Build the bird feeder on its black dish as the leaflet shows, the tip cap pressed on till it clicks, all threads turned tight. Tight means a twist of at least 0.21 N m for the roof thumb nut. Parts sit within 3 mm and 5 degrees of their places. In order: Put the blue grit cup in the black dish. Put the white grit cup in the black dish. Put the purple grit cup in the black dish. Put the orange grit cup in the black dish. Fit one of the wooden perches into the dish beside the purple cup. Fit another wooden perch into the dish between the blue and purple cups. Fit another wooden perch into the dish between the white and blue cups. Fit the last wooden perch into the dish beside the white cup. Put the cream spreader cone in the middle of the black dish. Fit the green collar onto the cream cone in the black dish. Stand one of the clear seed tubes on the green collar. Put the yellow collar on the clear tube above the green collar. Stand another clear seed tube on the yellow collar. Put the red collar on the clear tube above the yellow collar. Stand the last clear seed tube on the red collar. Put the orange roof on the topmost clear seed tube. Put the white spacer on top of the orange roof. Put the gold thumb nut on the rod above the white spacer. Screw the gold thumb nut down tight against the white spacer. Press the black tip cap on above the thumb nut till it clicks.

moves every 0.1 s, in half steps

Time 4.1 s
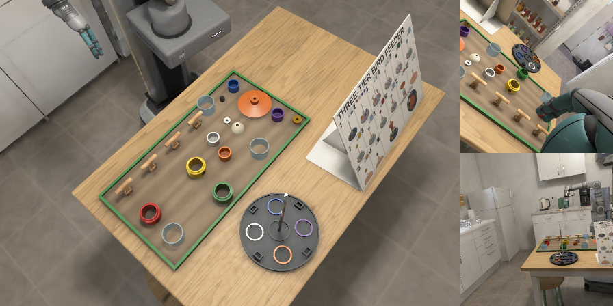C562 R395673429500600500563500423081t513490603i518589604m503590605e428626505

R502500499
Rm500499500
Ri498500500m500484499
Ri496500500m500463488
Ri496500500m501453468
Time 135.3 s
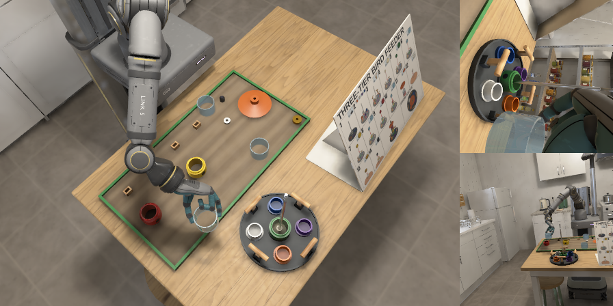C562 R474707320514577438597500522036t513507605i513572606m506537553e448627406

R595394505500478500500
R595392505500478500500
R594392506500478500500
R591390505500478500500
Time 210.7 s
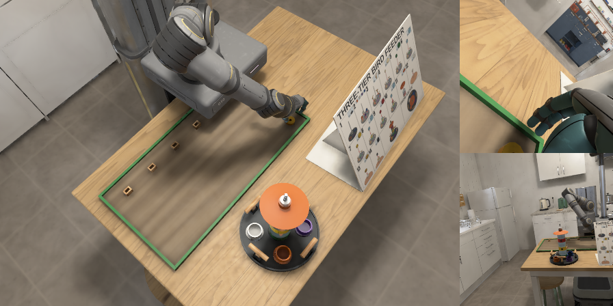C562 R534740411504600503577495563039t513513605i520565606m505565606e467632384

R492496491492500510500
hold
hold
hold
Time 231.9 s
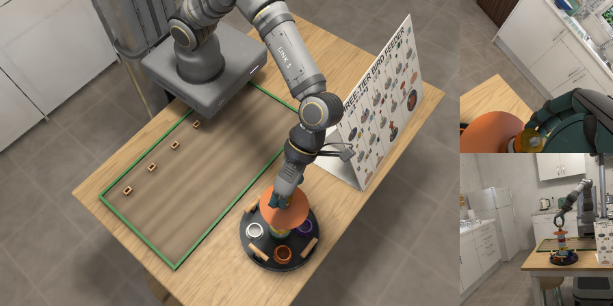C562 R519684321501600500431501428022t513521604i520556605m505556606e498620409

R501498502499590503500
R501500502500556500500
R501500502500526500500
hold
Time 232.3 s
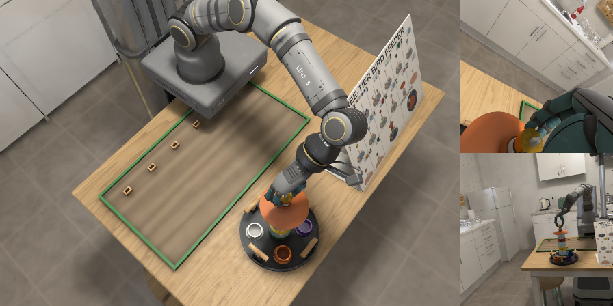C562 R519684321500600499408500460022t513521604i520556605m505556606e504630403

Rt500512497
hold
Rt500509498i500496499m500494498
R500498500500498500500t500503500i500499500m500498500
R500498500500490500500t500499500i500501500m500501500
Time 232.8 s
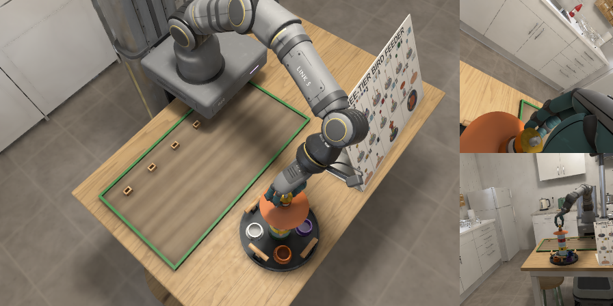C562 R519684321500600499408500461024t513521605i520557605m505557606e504630402

R500498500500464500500t500499500i500501500m500501500
R500498500500436500500t500498500i500502500m500502500
R500500500500414500500t500498500i500503500m500502500
R498500501500402500500t500496500i500504500m500506500
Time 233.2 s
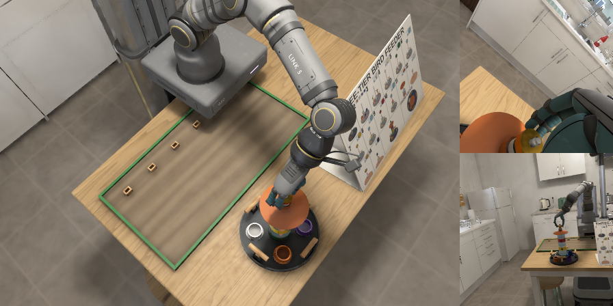C562 R519684321500600500426500432029t513518605i520560605m505560606e501623408

R500500500500390500500t500496500m500504499
R500500500500382500500t500498500i500502500
R501498502500380500500
R501498502499384498500
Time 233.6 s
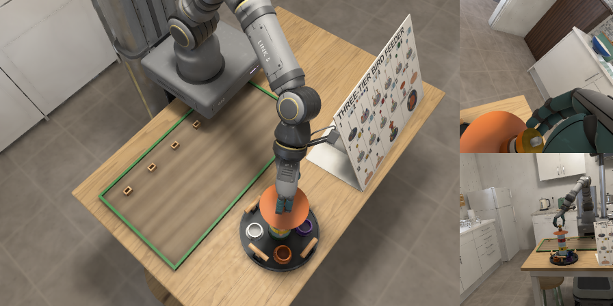C562 R519684321500600501481501402034t513516605i520562605m505563605e489613413

R500498500499390498500
R499498498499398498500
R498496497499400498500
R498496497499400498500
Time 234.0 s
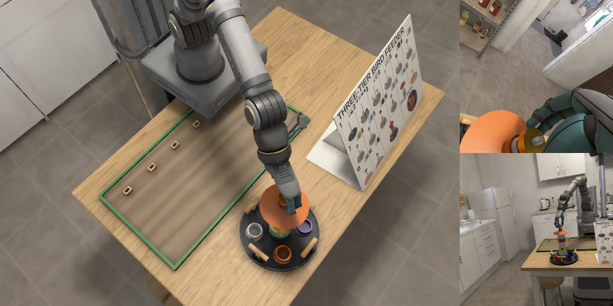C562 R519685322499600501538501408034t513516605i520562605m505563605e478610412

R498496497499394498500
R499496496501388497500
R501496497502382496500e435540423
R502496496501378494500
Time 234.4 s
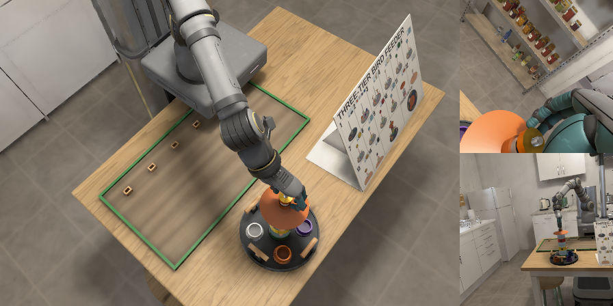C562 R519685322498600500584502446034t513516605i520562605m505563605e468613403

R501494497501382494500
R498494497501388494500
R499498498502396496500
R497500499503406498500
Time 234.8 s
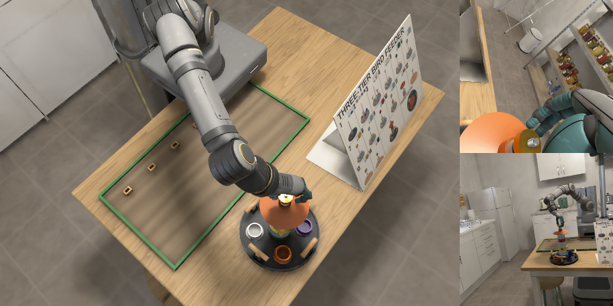C562 R519684321500600500600500505034t513516605i520562605m505563605e464624390

R497502499502434499500
R497502499502462499500
R498500501
hold
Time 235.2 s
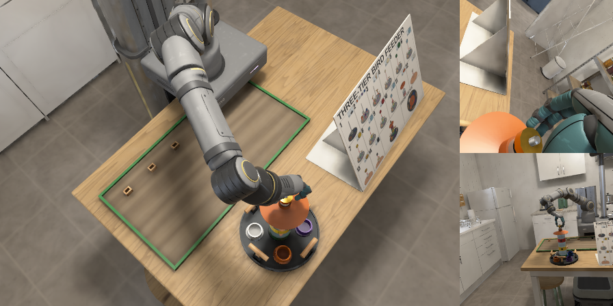C562 R519684321500600500596500528034t513516605i520562605m505563605e466632383

hold
hold
R502500499500504500500t500506500i500494500m500494500
R502500499500506500500i500489500m500489500
R500500500500508500500t500506500i500494500m500492500
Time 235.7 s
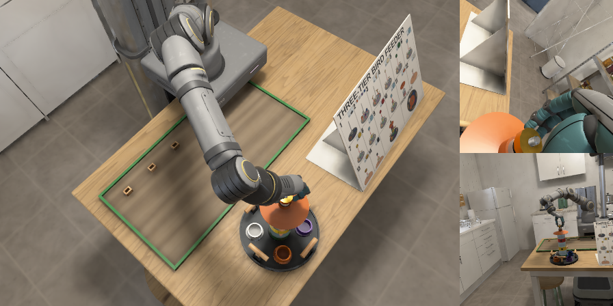C562 R519684321500600500597499526024t513519605i520556606m505556606e466632383

R500498500500510500500t500501500i500499500m500494500
R500498500500512500500t500505499i499497499m500499499
R500500500500516500500t501509498i499494499m500497498
R500500500500542500500t501511497i499494498m500496497
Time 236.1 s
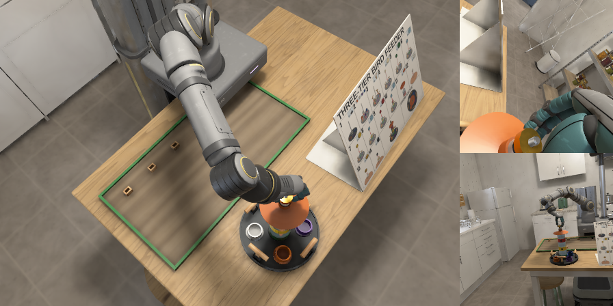C562 R519684321500600500598499519023t512520605i520556606m505556605e465630385

R500500500500570500500t501508498m500497498
R500498500500596500500t502508498
R500498500500610500500i499496499
R500498500500614500500
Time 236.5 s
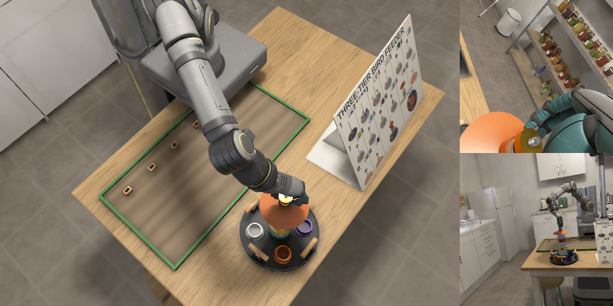C562 R519684321500600501595500469023t512520604i520556605m505555605e464620394

R498498501500614500500t503510498i499495499
R498498501500606500500t503511498m500497499
R500498500498600501500t503512498i499494499m500496499
R501498502498594501500t503511498i499493498m500495499
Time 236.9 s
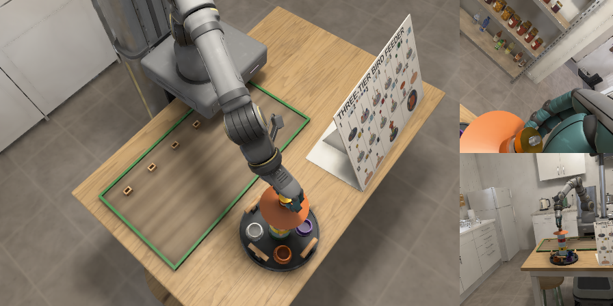C562 R519684321500600501562501421022t512522604i520556606m505556605e470612406

R503498501498590501500
R503500501499588498500
R503498501497590499500
R503498501498594501500
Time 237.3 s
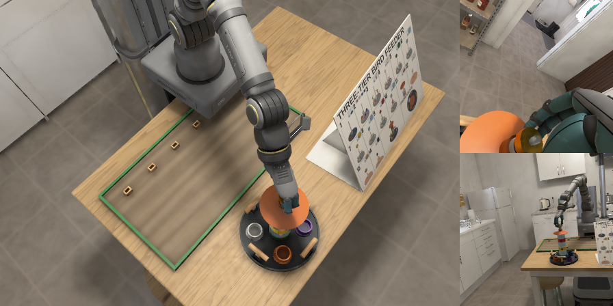C562 R519684321501600501517501401022t512522604i520556605m505556605e479610412

R502498499499600503500
R502498499499610503500
R502498499498618504500
R502498499498622504500
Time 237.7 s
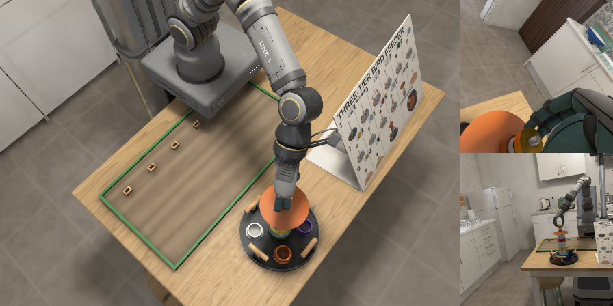C562 R519684321502600501458502409022t512521605i520556605m505556605e490614413

R503498501498620504500
R503498501498616504500
R503498501499606503500t504511497
R503498501499574503500
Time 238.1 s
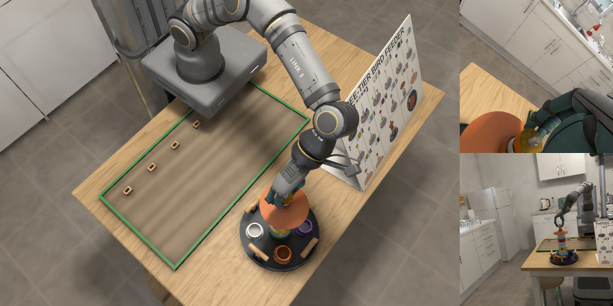C562 R519684321501600499413500450022t512521605i520556605m505556605e501625406

R503500501501542502500
hold
hold
hold
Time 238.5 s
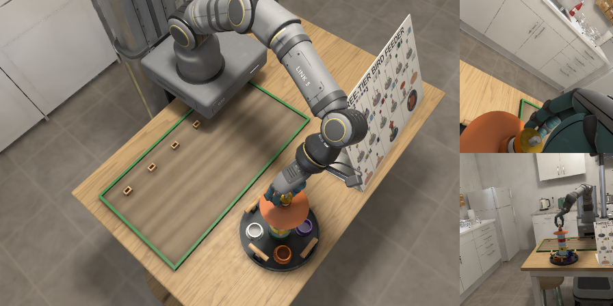C562 R519684321501600500408500461022t512521604i520556605m505556605e504630402

hold
R502498499501496502500t502506499i499497499m500498499
R502498499500488500500t499500500i500499500m500499500
R502498499500464500500t500499500i500501500m500501500
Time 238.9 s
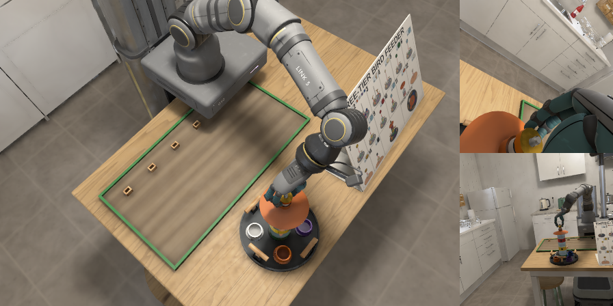C562 R519684321500600500409500458024t511520605i520557605m505556605e503630403

R502498499500436500500t500498500i500501500m500502500
R503498501500414500500t501498500i500502500m500503500
R501498502500400500500t501497500i500503500m500503500
R501500502500390500500t501497500i500505500m500504500
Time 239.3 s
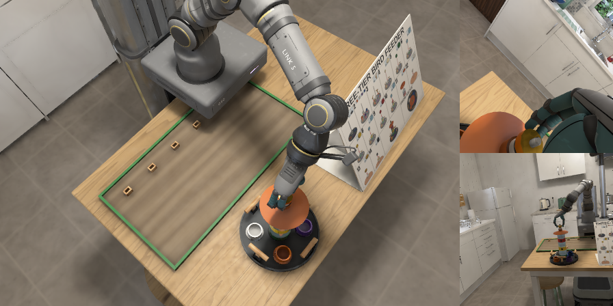C562 R519684321501600500437500422030t512517605i520560606m505560605e498620409

R498500501500382500500
R500500500500380500500
R500498500499382498500
R500498500499390498500
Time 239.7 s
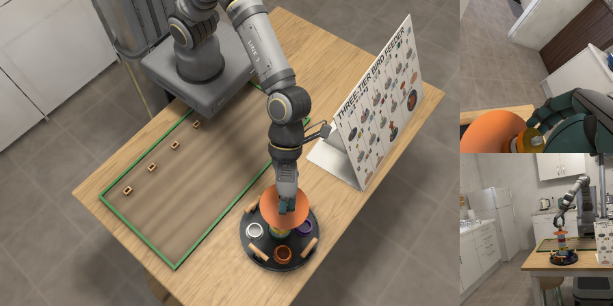C562 R519685321500600501497501400034t513516605i520563606m505562605e486612414

R499498498497396499500
R499498498497400499500
R498496497499400498500
R499496496501396497500
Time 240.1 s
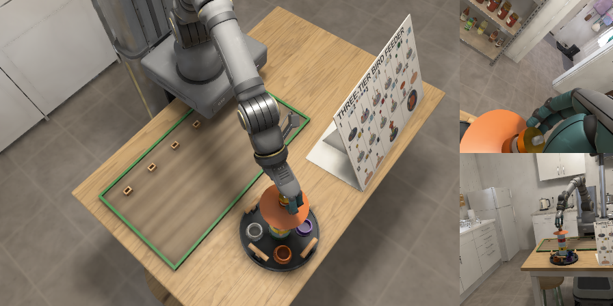C562 R519685322499600501551501414034t513516605i520563605m505562605e475610410

R499496496501388497500
R502496496499382496500
R502494496501378494500
R501494497501382494500
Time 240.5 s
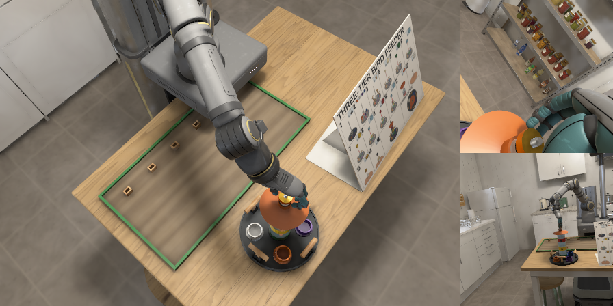C562 R519684321498600500592502461034t513516605i520563605m505562605e467615400

R499496498502388496500
R499498498502396496500
R497500499503406498500
R497502499502434499500
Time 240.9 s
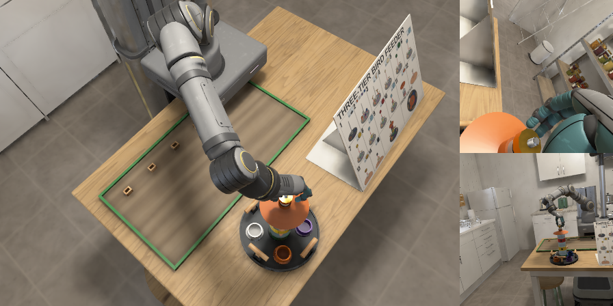C562 R519684321500600500599500517034t513516605i520563605m505562605e465627387

R497502499502462499500
hold
hold
hold
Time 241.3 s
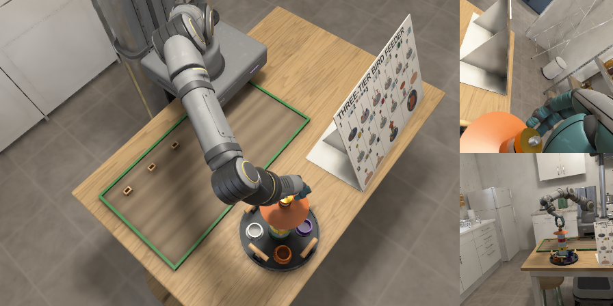C562 R519684321500600500596500528034t513516605i520563605m505562605e467632383

hold
R500500500500504500500t500507500i500494500m500494500
R500498500500506500500t500511500i500489500m500489500
R500498500500508500500t500505499i499497499m500498499
R503498501500510500500t501508498i499498499m500499498
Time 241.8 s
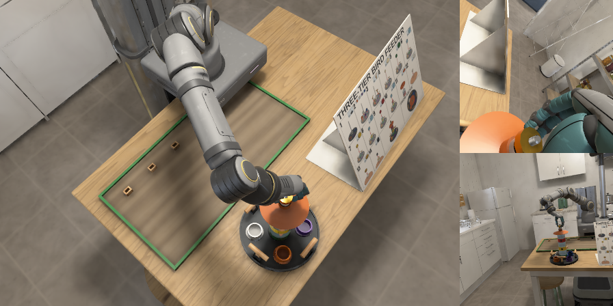C562 R519684321500600500597500525025t512520605i520557605m505557605e466631384

R503500501500510500500t501511497i499498499m500498498
R503498501500516500500
R503498501500542500500t502511498i500495499m500496499
R503498501500572500500
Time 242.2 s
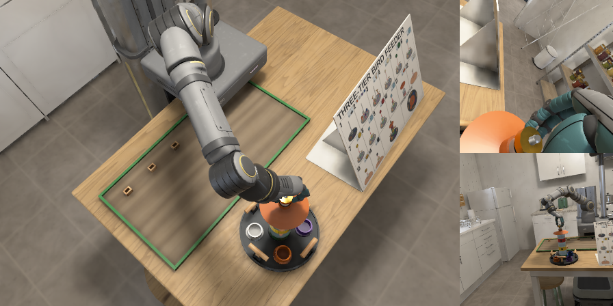C562 R519684321500600500599500511023t512521604i520557605m505556604e465628386

R503498501500598500500
R501498502500612500500t502511497
R501498502500616500500i499497499
R501498502499614498500
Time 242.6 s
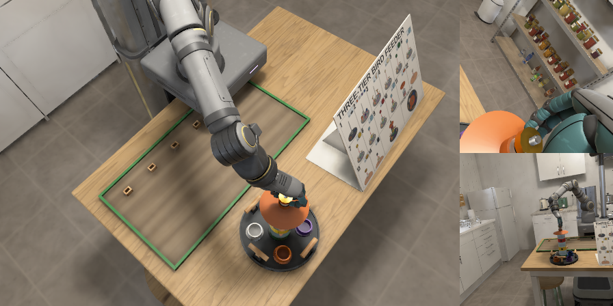C562 R519684321500600501589501454023t512521604i520557605m505556604e466617398

R501498502497608499500
R503498501497602499500
R503498501500596500500
R502498499499592498500
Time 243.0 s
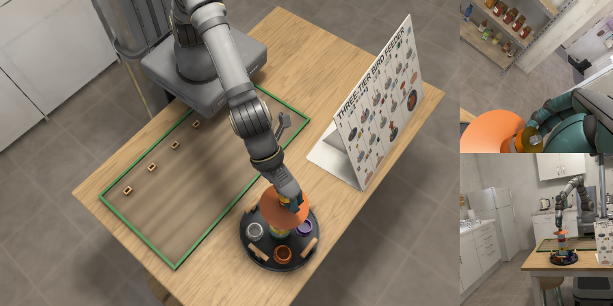C562 R519685321500600501551501414023t512522604i520557605m505557604e473611408

R503498498499590498500
R503498498497590499500
R503498498498594501500
R503498498497600502500e564518509
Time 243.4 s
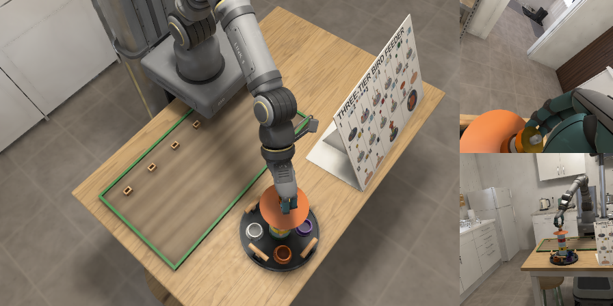C562 R519685321501600501504501400023t512522604i520557605m505557604e482611413

R503498498497610502500
R501498497497620502500
R501498497497622502500
R501496497497620502500
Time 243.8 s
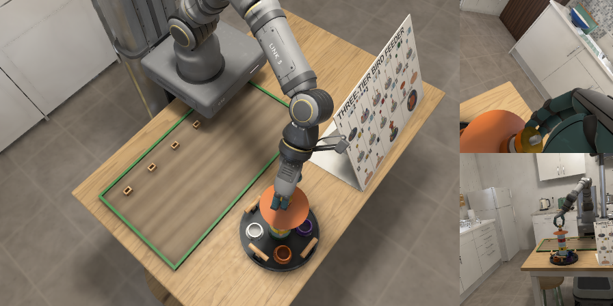C562 R519685321501600500444501417023t512522604i520557605m505557604e493616412

R501498497498614501500
R502498499498606501500
R502498499499576503500
hold
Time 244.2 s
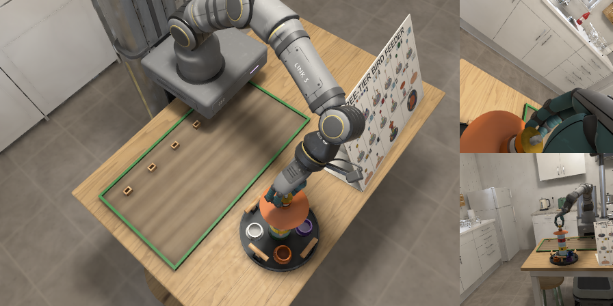C562 R519685321500600500410500457023t511522604i520557605m505557605e503628404

R500498500501518502500t504511497i499496499
R499498498500506500500
R499498498
hold
Rt501505499i500497500m500498500
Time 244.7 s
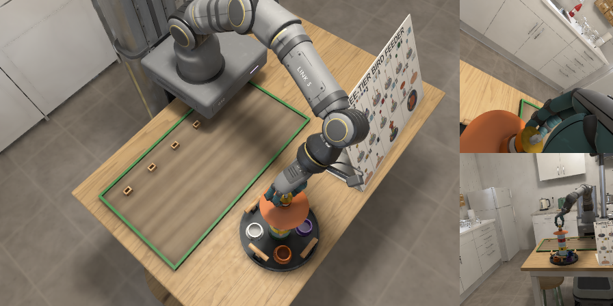C562 R519685321500600500408500461023t512522604i520558605m505557605e504630402

R499498498500496500500t499500500i501500500m500499500
R499498498500478500500t500499500i500501500m500501500
R499498498500450500500t500499500i500502500m500502500
R499498498500426500500t501499500i499503500m500503500
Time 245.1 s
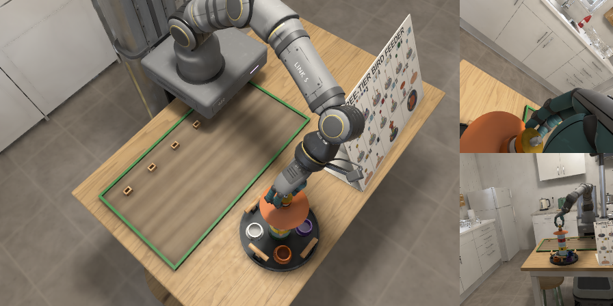C562 R519684321500600500415500448027t512520604i520559605m505559605e503627404

R500498500500408500500t501498500i500503500m500503500
R498500501500396500500
R501500502500384500500t500498500
R501500502500380500500
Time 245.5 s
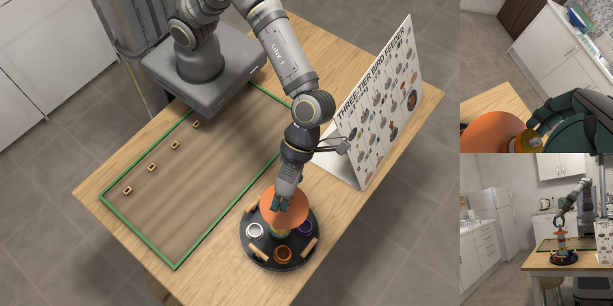C562 R519685321500600500457500410031t513518604i520562605m505561605e494617412

R501498502499380498500m500501500
R500498500499386498500t500499500
R499498498499394498500i500501500
R499498498499400498500
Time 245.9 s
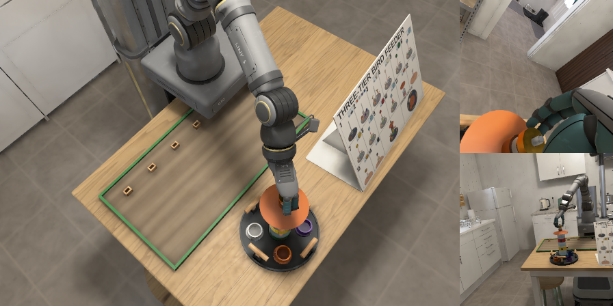C562 R519685321500600501518501402033t512517604i520562605m505562605e482611413

R498498497499402498500
R498496497499398498500
R499496496501390497500
R501496497501384497500
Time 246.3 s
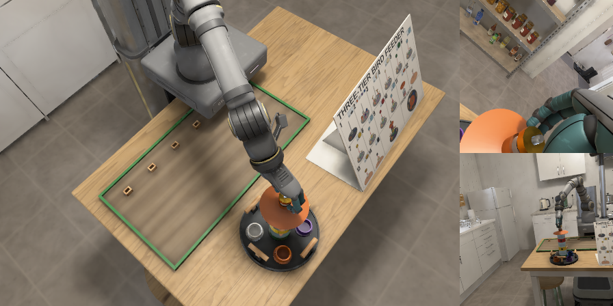C562 R519685321498600500568502427033t512517604i520563605m505562605e471611407

R502494496501378494500
R502494496501380494500
R501494497502386496500
R499498498502392496500
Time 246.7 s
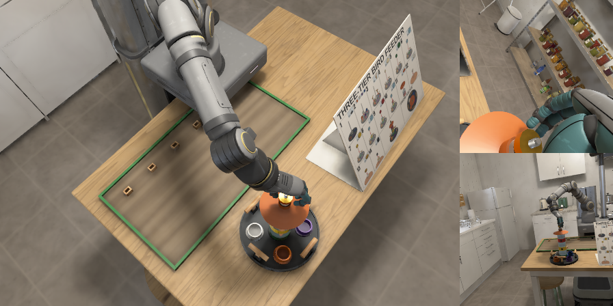C562 R519684321499600500599501483033t512517604i520563605m505562605e465619395

R497500499503398498500
R497502499503418498500
R498500501502448499500
R498500501
